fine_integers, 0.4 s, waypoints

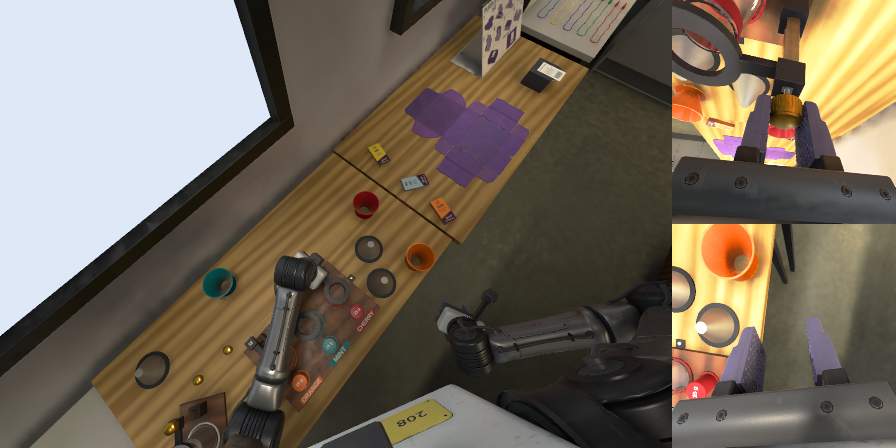R 142 -330 229, 39 -39 -83, -70 -71 0, 40. L 380 -18 198, 17 -29 -94, 86 50 0, 26. Base. Head -20 69. Camera 212 -19 963, 34 -12 -93, -34 -94 0
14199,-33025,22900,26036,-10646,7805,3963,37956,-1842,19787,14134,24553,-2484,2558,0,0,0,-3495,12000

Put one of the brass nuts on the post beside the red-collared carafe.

14211,-33027,22904,26036,-10646,7807,3963,37963,-1848,18581,14127,24544,-2483,0,2,7,-2,-3475,12000
